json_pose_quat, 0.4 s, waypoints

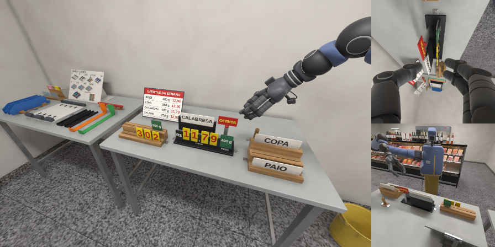R 721 -252 1134, 34 54 -77, -92 38 -13, 48, tips 0 -36 177, 15 34 178, -15 34 178. Base. Head 2 32. Camera 143 -5 1414, 85 3 -53, 4 -100 -1
{"arm": {"position": [0.721, -0.252, 1.134], "rotation": [0.310, -0.541, 0.771, 0.132], "gripper": 0.048, "thumb": [0.000, -0.036, 0.177], "index": [0.015, 0.034, 0.178], "middle": [-0.015, 0.034, 0.178]}, "base": [0.000, 0.000, 0.000], "head": [0.036, 0.555]}

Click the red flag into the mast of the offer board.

{"arm": {"position": [0.718, -0.253, 1.135], "rotation": [0.312, -0.541, 0.770, 0.130], "index": [0.015, 0.034, 0.179]}, "base": [0.000, 0.000, -0.001]}
